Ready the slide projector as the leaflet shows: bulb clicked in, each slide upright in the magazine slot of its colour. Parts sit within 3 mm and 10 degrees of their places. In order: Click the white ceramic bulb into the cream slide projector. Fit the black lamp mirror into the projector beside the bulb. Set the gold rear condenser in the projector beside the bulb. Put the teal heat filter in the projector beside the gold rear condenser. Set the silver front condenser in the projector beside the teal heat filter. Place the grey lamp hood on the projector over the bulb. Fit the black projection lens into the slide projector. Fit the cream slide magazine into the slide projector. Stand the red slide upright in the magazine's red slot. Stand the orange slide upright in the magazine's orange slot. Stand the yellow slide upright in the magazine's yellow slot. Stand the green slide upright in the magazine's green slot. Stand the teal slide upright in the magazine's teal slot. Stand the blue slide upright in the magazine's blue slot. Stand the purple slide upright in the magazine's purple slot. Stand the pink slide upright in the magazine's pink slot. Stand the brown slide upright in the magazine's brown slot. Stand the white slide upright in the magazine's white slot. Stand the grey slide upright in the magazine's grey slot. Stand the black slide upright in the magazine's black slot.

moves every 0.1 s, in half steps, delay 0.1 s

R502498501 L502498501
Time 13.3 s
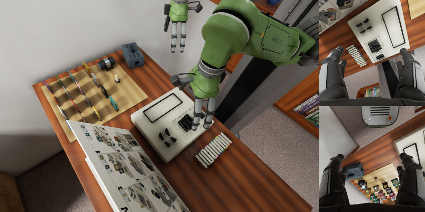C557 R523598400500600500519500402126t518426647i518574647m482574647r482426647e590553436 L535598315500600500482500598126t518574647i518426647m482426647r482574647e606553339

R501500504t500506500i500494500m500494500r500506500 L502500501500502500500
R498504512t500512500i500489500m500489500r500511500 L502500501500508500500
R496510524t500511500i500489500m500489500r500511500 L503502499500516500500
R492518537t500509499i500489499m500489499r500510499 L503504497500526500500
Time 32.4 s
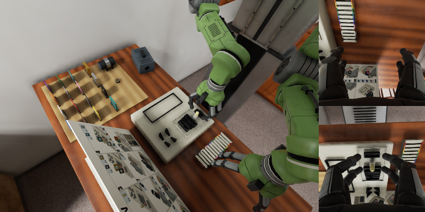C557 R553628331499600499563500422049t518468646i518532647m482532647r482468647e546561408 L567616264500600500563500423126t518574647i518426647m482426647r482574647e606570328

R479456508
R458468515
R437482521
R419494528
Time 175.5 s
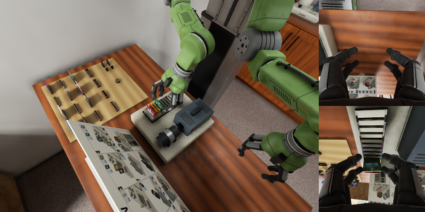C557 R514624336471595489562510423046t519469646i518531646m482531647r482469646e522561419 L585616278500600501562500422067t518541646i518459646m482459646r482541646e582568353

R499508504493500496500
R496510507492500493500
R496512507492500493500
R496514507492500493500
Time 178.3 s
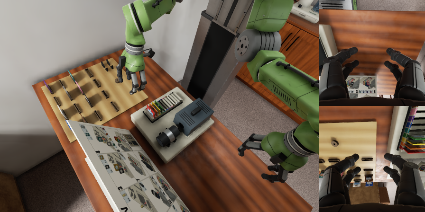C557 R478620353486598487563498422058t519463646i518537646m482538646r482463647e520561431 L585616278500600500562500422067t518541646i518459646m482459646r482541646e582569353

R399510546507500496500
R400510544507500496500
R400510544506500495500
R399508546505500497500
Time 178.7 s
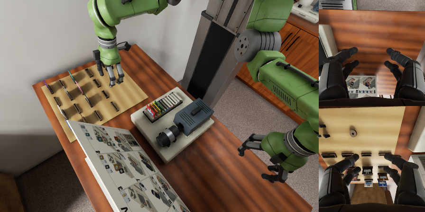C557 R457622362491599491564499423058t519463646i518537646m482538646r482463647e514562425 L585616278500600500562500422067t518541646i518459646m482459646r482541646e582569353

R399510546507500498500
R400510544507500496500
R400510544507500496500
R402512542505500497500
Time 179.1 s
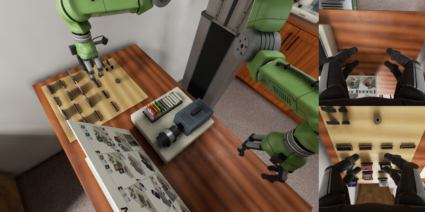C557 R435625372495600495564499423058t519463646i518537646m482538646r482463647e502560419 L585616278500600500562500422067t518541646i518459646m482459646r482541646e582569353

R412514539505500497500
R423514534505500497500
R443512525504500499500
R461512518
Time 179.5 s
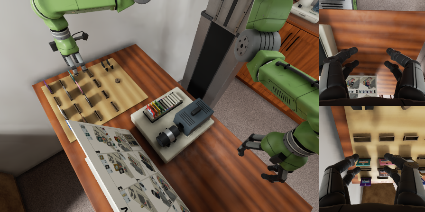C557 R415628380499600498564499423058t519463646i518537646m482538646r482463647e485556415 L585616278500600500562500422067t518541646i518459646m482459646r482541646e582569353

R478512510
R488512505502500501500
hold
R498502499
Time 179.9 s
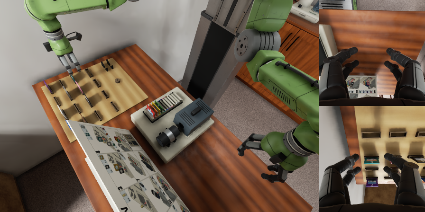C557 R409631383500600500564500423058t519463646i518537646m482538646r482463647e479555414 L585616278500600500562500422067t518541646i518459646m482459646r482541646e582569353

hold
R502500501
hold
hold
hold
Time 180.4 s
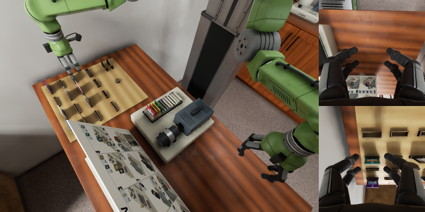C557 R409632383499600500564500423058t519463646i518537646m482538646r482463647e479555413 L585616278500600500562500422067t518541646i518459646m482459646r482541646e582569353

hold
hold
R502498501
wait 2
R504506501
R504514501500502500500
R504524501
R501530502
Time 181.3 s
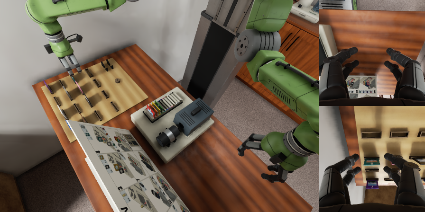C557 R409634383499600500563500422058t519463646i518537646m482538646r482463647e479555413 L585616278500600500562500422067t518541646i518459646m482459646r482541646e582569353

R503528503
R502516501
R502508501
hold
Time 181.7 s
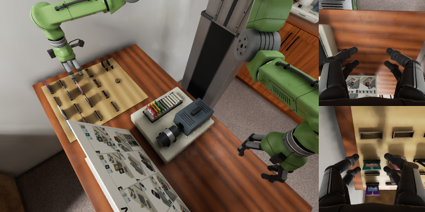C557 R410639383500600500563500423058t519463646i518537646m482538646r482463647e478556413 L585616278500600500562500422067t518541646i518459646m482459646r482541646e582569353

hold
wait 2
Rt500505500i500495500m500495500r500505500
hold
Rt500505500m500495500r500505500
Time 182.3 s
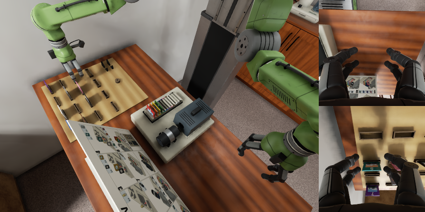C557 R410639383499600500563500422057t519464646i518536646m482537647r482463647e478556413 L585616278500600500562500422067t518541646i518459646m482459646r482541646e582569353

Rt500502500
Rt500505499i500492499m500492499r500508498
Rt500501500i500498500m500498500r500503500
R501496502i500500501r500501500
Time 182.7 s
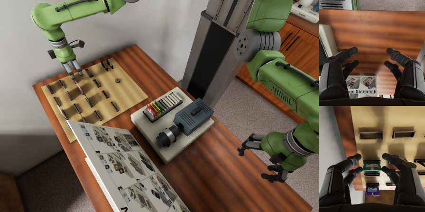C557 R410639383499600500563500422046t519469646i518531646m482532647r482468647e478556413 L585616278500600500562500422067t518541646i518459646m482459646r482541646e582569353

R501488502i500503501
R504476501
R507462498
R522456490
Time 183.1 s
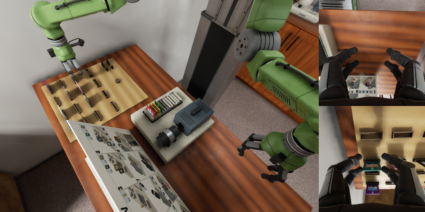C557 R410637383499600500563500422046t519469646i518531647m482532647r482468647e479556413 L585616278500600500562500422067t518541646i518459646m482459646r482541646e582569353

R547460482m500498500
R570466475
R585470466502500501500r500502500
R593474460
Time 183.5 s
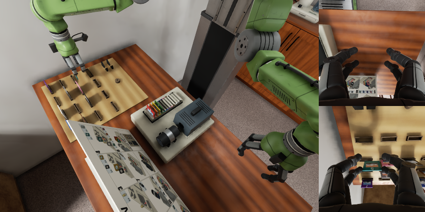C557 R419628379499600500563501422046t519469646i518531647m482532647r482468647e488557415 L585616278500600500562500422067t518541646i518459646m482459646r482541646e582569353

R597476462502500501500e560512509
R599478462502500501500e557508511
R599480460502500499500m500497499r500502499e551504511
R599480460502500499500
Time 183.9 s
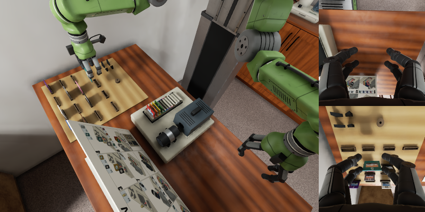C557 R439623371497600502563503422046t519469646i518531647m482532647r482468647e502559417 L585616278500600501562500422067t518541646i518459646m482459646r482541646e582569353

R599482460502500499500
R599482460502500499500r500503500
R599482460502500501500
R599482462502500501500m500498500
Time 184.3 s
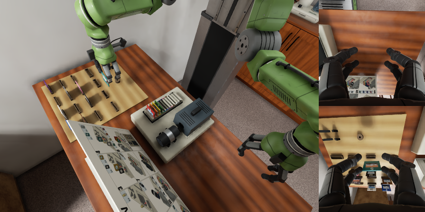C557 R460618362496600504563506422046t519469646i518531647m482531646r482468646e511559420 L585616278500600501562500422067t518541646i518459646m482459646r482541646e582568353

R599482462502500499500
R599482460502500499500
R599484460r500503499
R599484460502500501500m500497500
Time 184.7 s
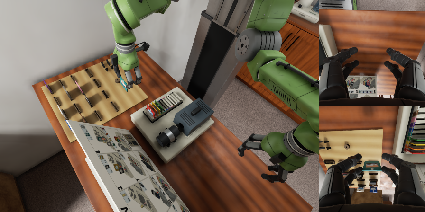C557 R484614352494600506563508423046t519469646i518531647m482532647r482468647e516556420 L585616278500600500562500422067t518541646i518459646m482459646r482541646e582568353

R599486462r500503499
R599486462502500499500
R597488462502500499500r500503500
R585496465
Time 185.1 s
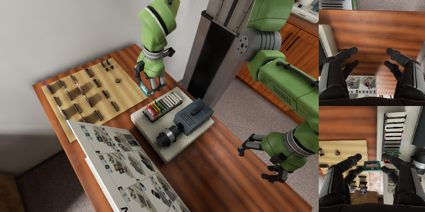C557 R502611345493599507563510423046t519469646i518531647m482532647r482469646e518553416 L585616278500600500562500422067t518541646i518459646m482459646r482541646e582568353

R568506474m500496499
R544518484500500500500
R521530494
R504530501
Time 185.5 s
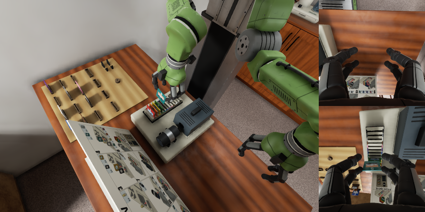C557 R516612339492599508562511423046t519469646i518531647m482531647r482468647e520552411 L586616278500600501562500422067t518541646i518459646m482459646r482541646e582568353

R499522504r500504499
R499512502
R501506502
R501502502
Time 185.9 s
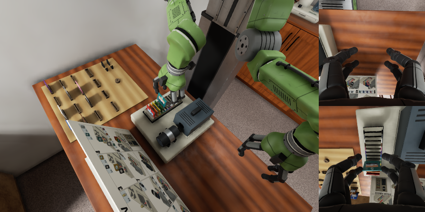C557 R517618338492599508562511423046t519469646i518531647m482531647r482469647e520554410 L585616278500600500562500422067t518541646i518459646m482459646r482541646e582568353

hold
hold
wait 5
Rm500496500
R499500504
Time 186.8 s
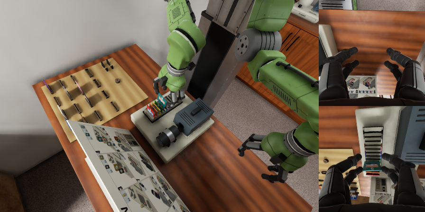C557 R517618338492599508563511423046t519469646i518531647m482532647r482469646e520554410 L585616278500600501562501422067t518541646i518459646m482459646r482541646e582568353

hold
Rr500504500
hold
hold
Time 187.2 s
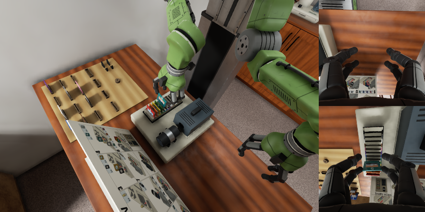C557 R517618339492599508563511423046t519469646i518531647m482532647r482469647e520554411 L585616278500600501562501422067t518541646i518459646m482459646r482541646e582568353

R499504502501500498500m500495499
R500510500
R500514500501500498500
R499516502
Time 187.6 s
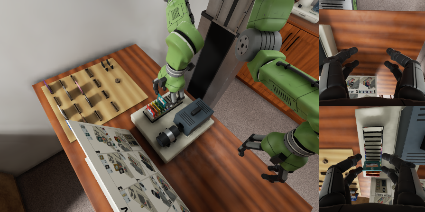C557 R517619338493599508563511423046t519469646i518531647m482531647r482468647e520554410 L585616278500600501562501422067t518541646i518459646m482459646r482541646e582568353

R499514502m500496499r500505499
R499512502
R502508501
R504502499498500499500
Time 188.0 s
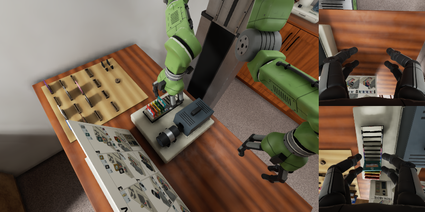C557 R517623338494599509563511423046t519469646i518531647m482531647r482469647e520555410 L585616278500600501562501422067t518541646i518459646m482459646r482541646e582568353

R502504501497500497500
R499508504493500494500
R496512507492500493500r500505499
R495514509492500493500
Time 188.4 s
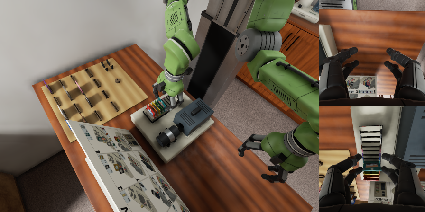C557 R517624338496600507563508423046t519469646i518531647m482531647r482469647e520556411 L585616278500600501562501422067t518541646i518459646m482459646r482541646e582568353

R495514509492500493500
R498512508491500495500
R499508504m500495499
hold
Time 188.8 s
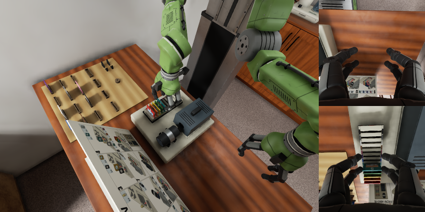C557 R516627339501600500563500422046t519469646i518531647m482531647r482469647e519558415 L585616278500600501562501422067t518541646i518459646m482459646r482541646e582568353

R499500502
Rr500505498
hold
hold
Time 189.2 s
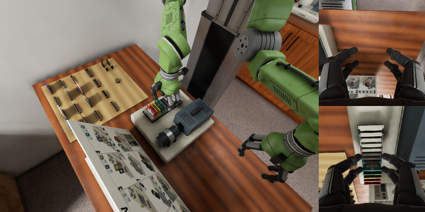C557 R516628339501600500563499422046t519469646i518531647m482531647r482469646e519558416 L585616278500600501562501422067t518541646i518459646m482459646r482541646e582568353

Rt500494500i500506500m500501499r500498499
R501496502t500493500m500503499r500496500
R499490502m500504499r500496500e500504500
R499482502m500504500r500496501e500502500
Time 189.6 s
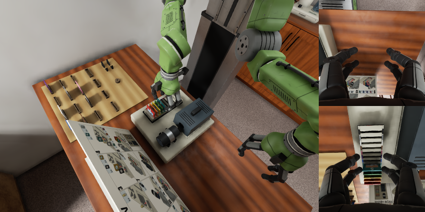C557 R516627339501600500563500422056t519464646i518536647m482533646r482466646e519558416 L585616278500600501562500422067t518541646i518459646m482459646r482541646e582568353

R499466502m500504501r500497501e500492500
R496454501e498488499
R474460497
R453474490497500503500r500499500
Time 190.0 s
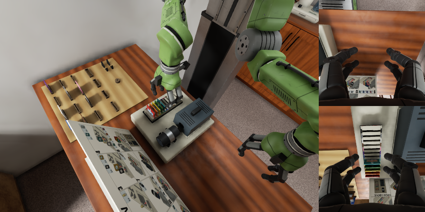C557 R515620339501600499563499422058t519462646i518537647m482537647r482463647e519557416 L586616278500600501563501422067t518541646i518459646m482459646r482541646e582568353

R428488483494500507500
R410500480493500508500
R398506477493500508500
R395508475493500508500
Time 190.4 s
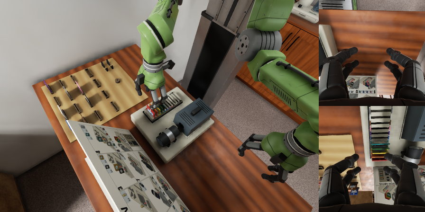C557 R498618334496600496563499422059t519462646i518537647m482538647r482463647e517557413 L585616278500600500562501422067t518541646i518459646m482459646r482541646e582568353

R395510475493500510500
R395514475493500510500
R395514475493500510500
R395514475490500512500
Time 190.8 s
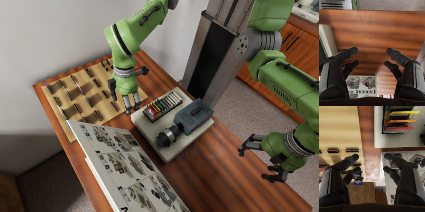C557 R475621328491599492563499423059t519462646i518537647m482538647r482463647e511557406 L585616278500600500562500422067t518541646i518459646m482459646r482541646e582568353

R395514475490500512500
R394516477492500512500
R395516475492502512500
R398518477491502510500
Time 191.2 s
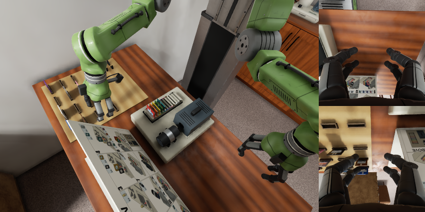C557 R449625322483598486563500422059t519462646i518537647m482538647r482463647e499555396 L585616278500600500562500422067t518541646i518459646m482459646r482541646e582568353

R408520479491500510500
R422520483493500508500
R443520488496500507500
R461520491496500505500
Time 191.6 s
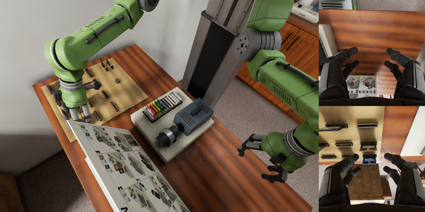C557 R433629318479596482563500422059t519462646i518537647m482538647r482463647e491552391 L585616278500600500562500422067t518541646i518459646m482459646r482541646e582568353

R480520496497500503500
R492514500
R498508501
R499504502
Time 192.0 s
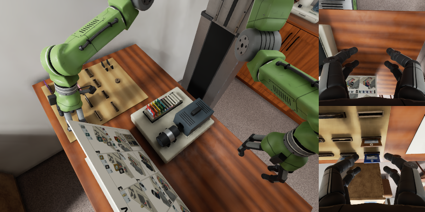C557 R428633317477596481563500422059t519462646i518537647m482538647r482463647e487550387 L585616278500600500562500422067t518541646i518459646m482459646r482541646e582568353

hold
hold
R502498501
hold
hold
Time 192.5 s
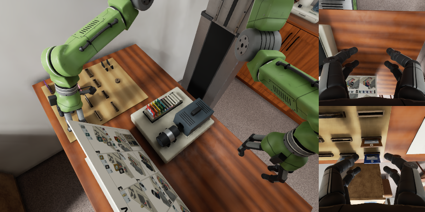C557 R429634316477595481563500422059t519462646i518537647m482538647r482463647e487550387 L585616278500600501562500422067t518541646i518459646m482459646r482541646e582568353

hold
R501504502
R501512502499500502500
R499522502
R499528502
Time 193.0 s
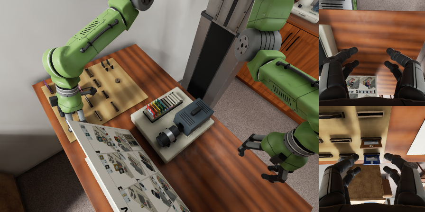C557 R429635316477595481563500422059t519462646i518537647m482538647r482463647e487550387 L585616278500600500562500422067t518541646i518459646m482459646r482541646e582568353

R501524502
R501516502
hold
R501502502
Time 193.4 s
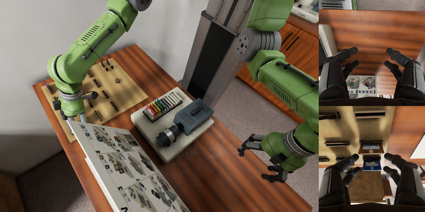C557 R428640316476595481563500422059t519462646i518537647m482538647r482463647e486549385 L585616278500600501562500422067t518541646i518459646m482459646r482541646e582568353

hold
hold
hold
Rt500505500i500495500m500495500r500505500
hold
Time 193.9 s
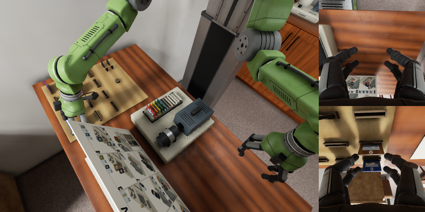C557 R429641316476595481563500422058t519462646i518537647m482537647r482463647e486549385 L585616278500600501562500422067t518541646i518459646m482459646r482541646e582568353

Rt500505500i500495500m500495500r500505500
Ri500496500m500497500r500503500
Rt500506499i500491498m500491498r500509498
Rt500501500i500497500m500498500r500502500
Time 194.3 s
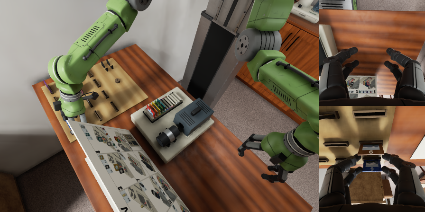C557 R429641316476595481563500422047t519468646i518531647m482532647r482468647e486549385 L585616278500600501562500422067t518541646i518459646m482459646r482541646e582568353

R501494502i500501500
R501486502
R501472502i500503500m500499500r500501500
R503456505
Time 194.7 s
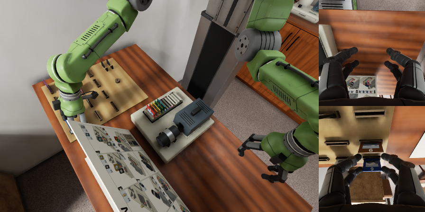C557 R429639316476595481563500422045t519469646i518530647m482532647r482468647e486550385 L585616278500600501562500422067t518541646i518459646m482459646r482541646e582568353

R515446506
R538448513m500498500r500502500
R563454520502500501500
R584462527504500501500
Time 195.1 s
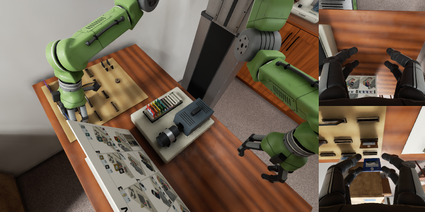C557 R434628318476595481563500422046t519469646i518531646m482532647r482468647e491552391 L585616278500600501562501422067t518541646i518459646m482459646r482541646e582568353

R600468529504500501500
R606474531504500501500e560524551
R606478531504500501500m500498499e554522549
R606480531504500501500r500503499
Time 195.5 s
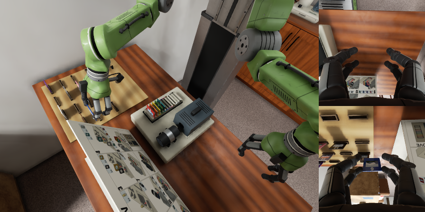C557 R458620325474595483563503422046t519469646i518531646m482532647r482468647e508559405 L586616278500600501563501422067t518541646i518459646m482459646r482541646e582568353

R606480529504500501500m500497499
R608482531504500501500
R608482531504500501500
R608482531504500501500m500497500
